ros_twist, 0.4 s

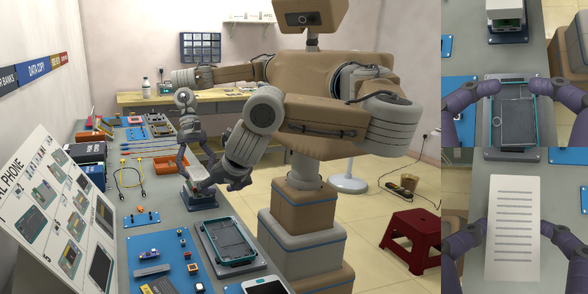R 426 78 87, 0 57 -82, 100 1 0, 48, tips 0 -34 145, 0 31 146. L 412 253 110, 0 -67 -74, -100 0 0, 26, tips 0 22 130, 0 -21 131. Base. Camera 630 909 460, -30 -90 -32, -95 31 0

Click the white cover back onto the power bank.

right_twist: {linear: {x: 0.002, y: 0.001, z: -0.051}, angular: {x: 0.00, y: 0.00, z: 0.00}}
right_gripper: {position: 0.034}
right_thumb: {thumb_x: 0.000, thumb_y: 0.000, thumb_z: 0.000}
right_index: {index_x: 0.000, index_y: 0.000, index_z: 0.000}
left_twist: {linear: {x: 0.000, y: 0.000, z: 0.000}, angular: {x: 0.00, y: 0.00, z: 0.00}}
left_gripper: {position: 0.026}
left_thumb: {thumb_x: 0.000, thumb_y: 0.000, thumb_z: 0.000}
left_index: {index_x: 0.000, index_y: 0.000, index_z: 0.000}
cmd_vel: {linear: {x: 0.000, y: 0.000}, angular: {z: 0.000}}
